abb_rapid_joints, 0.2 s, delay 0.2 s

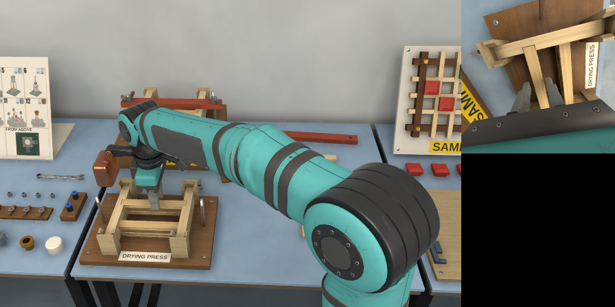R joints -36 2 107 0 71 -46, 545 351 75, 0 0 -100, -99 14 0, 31. Camera -200 213 802, 78 -5 -63, -8 -100 -2
MoveAbsJ [-35.9,1.5,107.1,0.0,71.2,-46.1], vmax, fine, tool0;
g_MoveTo 31.0;

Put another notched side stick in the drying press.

MoveAbsJ [-27.3,-0.2,104.0,0.1,76.0,-54.7], vmax, fine, tool0;
